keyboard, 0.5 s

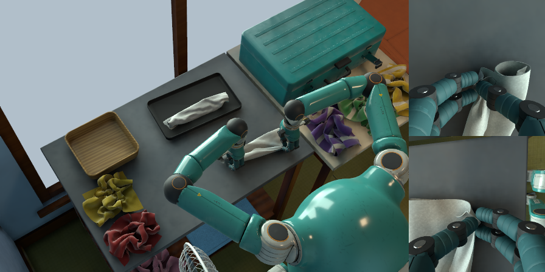R 348 1655 979, 4 100 -1, 52 -3 -86, 0, tips 0 -7 144, 12 7 146, -12 5 145. L 141 1655 899, 1 100 -2, -52 2 86, 0, tips 0 8 144, 12 -7 146, -12 -6 146. Base. Camera 2466, 2 85 52, 100 -2 0

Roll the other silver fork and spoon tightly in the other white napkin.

R> d3 r13 s3 z57 thumb 0 -11 0 index 0 10 0 middle 0 10 0 L> d2 r13 s5 z52 thumb 0 9 -1 index 0 -8 0 middle 0 -8 -1
